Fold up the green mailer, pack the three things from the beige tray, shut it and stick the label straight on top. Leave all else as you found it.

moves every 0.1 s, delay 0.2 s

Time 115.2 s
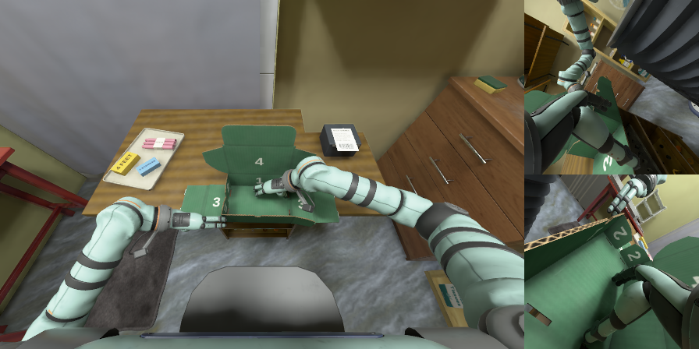C558 R505640316500599517401498511081t513489603i518589604m504590605e594598277 L457633288527594521404528500081t513511603i518411604m503410605e394615218 E500548

Ri500498500
Rt503506502i500497501
Rt503506501i500496501
Rt503507502i500494502
Rm501498502
Rt503507501i500493502
Rt502506501i500492502
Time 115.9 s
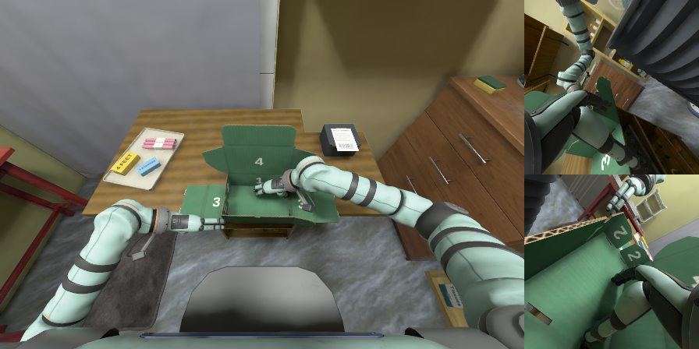C558 R505640316500599517401498511081t513489603i518586605m504590605e594598277 L457633287527594521404528500081t513511603i518411604m503410605e393614217 E500548

Rt502505501m501498501
Rt502504500i500492501
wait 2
Ri500490502m501498500
Ri500489503
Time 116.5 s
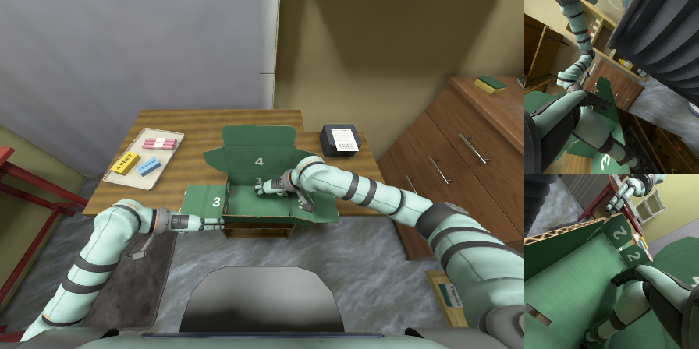C558 R505640316500599516401498511081t513490602i517584605m504589606e594598277 L457633287527594521404528500081t513511603i518411604m503410605e393615217 E500548

Ri500488503
Ri501490502m500499500
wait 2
Ri501491502
hold
Rm499500500
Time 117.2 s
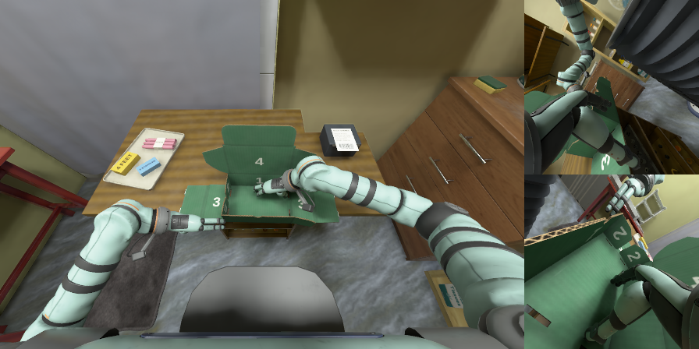C558 R505640316499599516401498511081t513491602i517584606m504589606e594598277 L457633287527594521404528500081t513511603i518411604m503410605e393615217 E500548

Ri502492501
Rm499501499
Ri502493501
Rm500501500
Ri502492501
Ri502491502
hold
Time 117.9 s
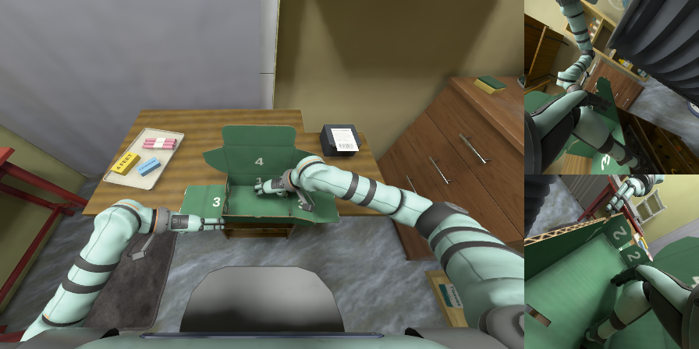C558 R505640316500599516401498511081t513491602i517584605m503590605e594598277 L457633287527594521404528500081t513511603i518411604m503410605e393615217 E500548

Ri502490502
hold
hold
Ri502490502
hold
hold
hold
Rt501503501
hold
hold
hold
Rt501503500
hold
hold
hold
hold
hold
Rt500503501
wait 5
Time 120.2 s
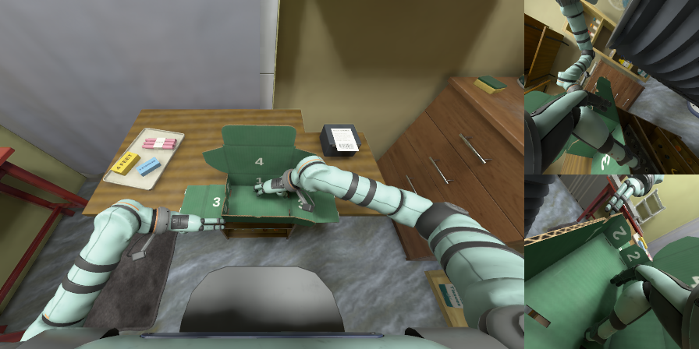C558 R505640316499599516401497511081t513491602i517583606m503590605e594598277 L457633287527594521404528500081t513511603i518411604m503410605e393614217 E500548

L487503497505496497500t500494501i500502500m500502500
L474508495511492494500t500488501i500507501m500508500
Rt500503500 L473514495512490493500t500485501i500512501m500513500e528502453
L479519497512490493500t500494500i500513500m500513500
L490527498512490493500t500495500i500505500m500505500
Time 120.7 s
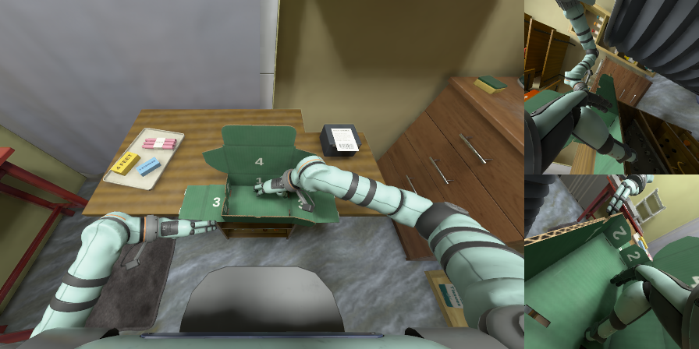C558 R505640316499599516401498511081t513491603i517584606m503590605e594598277 L449636287531589532406534496074t513502604i518416605m503415605e396614207 E500548

L499534499512490494500t500498500
L505533504508493496500t500492500i500503500m500502500
L507528510505496498500t500499500i500503500
L507515516502498499500t500496500i500503500
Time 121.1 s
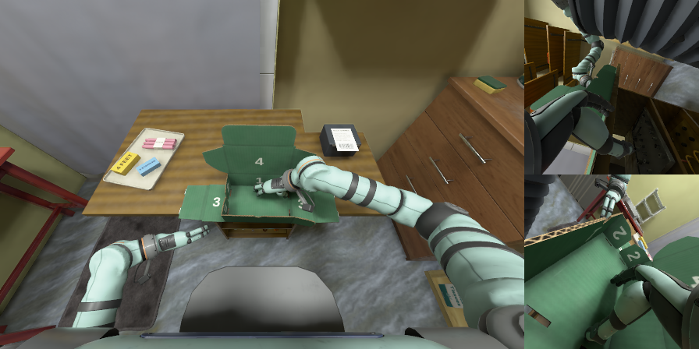C558 R505640316499599516401498511081t513491602i517584606m503590605e594598277 L446649287534578552412546489059t513495604i518424605m503423605e414617193 E500548

L506500517t500502500i500501500m500502500
Ri503490502 L506483511i499500500
L507470504499501499500i500499500
L510468503494505495500
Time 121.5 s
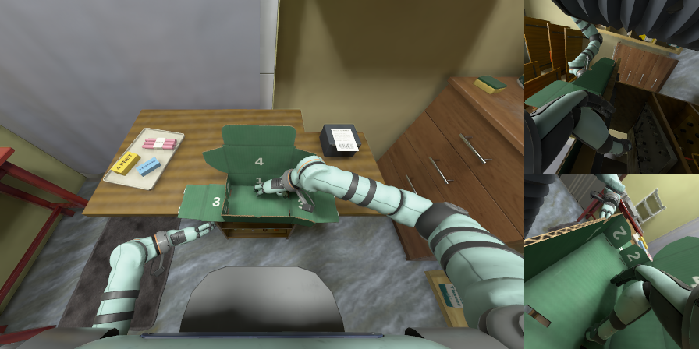C558 R505640316499599516401498511081t513491602i517584606m503590605e594598277 L449653293534576555413547489053t513493604i518427605m504427605e419621198 E500548

L510470504490509492500m498497500
L507477507489511492500
L504482509490511492500
L502485510491510493500m499498500
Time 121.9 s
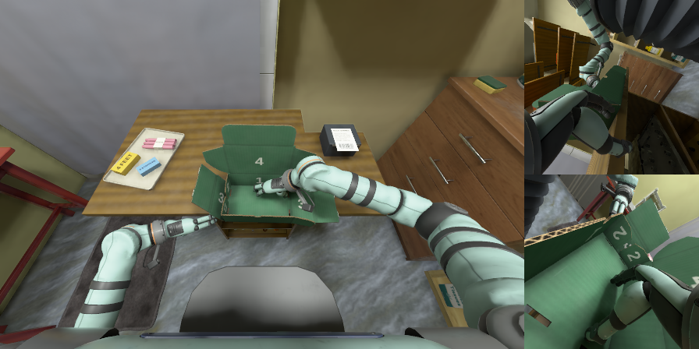C558 R505640316500599516401498511081t513491602i517584606m503590605e594598277 L453641294545578544415553492054t513494604i518427605m504428605e411620202 E500548

L502486510491510493500m499498500
L502486510491510493500
L502486510492510493500
L503486509492510493500
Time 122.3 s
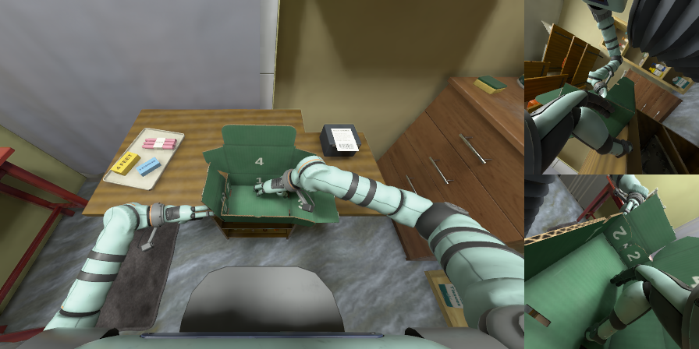C558 R505640316499599516401498511081t513491602i518584606m503590605e594598277 L454635298559577524421561497055t513494604i518427605m503428605e399618217 E500548

L504487510492510494500m500497501
L509488513493510495500m501497501
L515488514495509496500
L520486509497505500500m501499500
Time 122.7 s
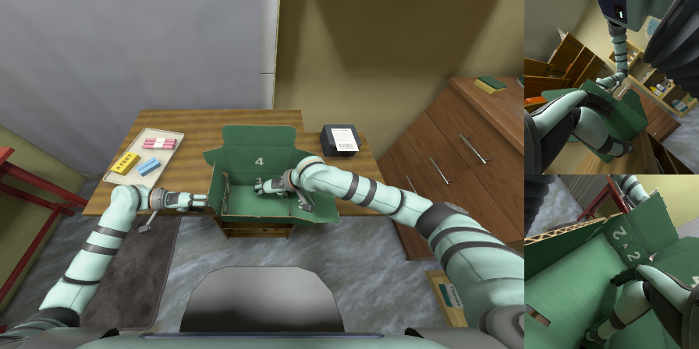C558 R505640316499599516401498511081t513491602i518584606m503590605e594598277 L456629302568573504427568501055t513494604i518427605m503426606e393615231 E500548

L524485502499501506500
L528490499500500512500
L530498499501500516500i500492500m500493501
Ri502492501 L523505499501500518500m500494501
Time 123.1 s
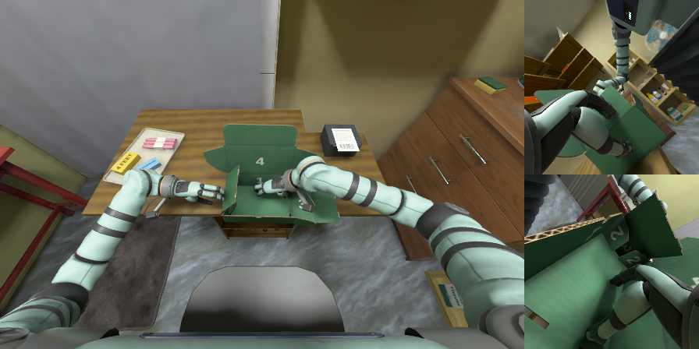C558 R506640316499599516401497511081t513492602i518582606m503590605e595598277 L465624305566575497425566503051t513494604i518431605m504430605e394614242 E500548

Ri502492501 L514508499501500517500i500499500
L507505500501499511500i500501500m499498500
L502501500m499500500
hold
